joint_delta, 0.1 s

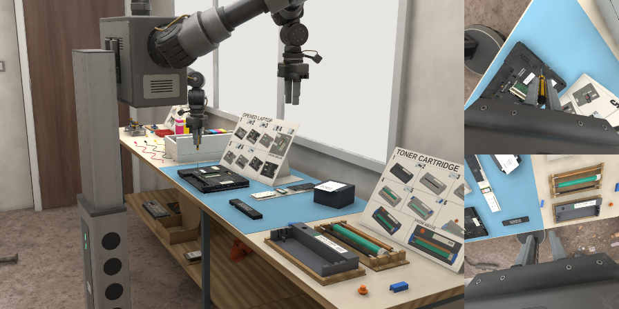R joints 128 40 -123 123 -69 20 -12, 449 -290 1241, 0 0 -100, -1 -100 0, 30. L joints 71 60 -98 93 -65 -10 58, 455 457 959, 0 -1 -100, 90 45 0, 14. Torso joints 932. Base. Camera -498 -1609 1457, 47 85 -24, 88 -48 0

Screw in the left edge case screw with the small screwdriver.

R503500501499498504499500 L495502513504492495806486 T497 B500500500
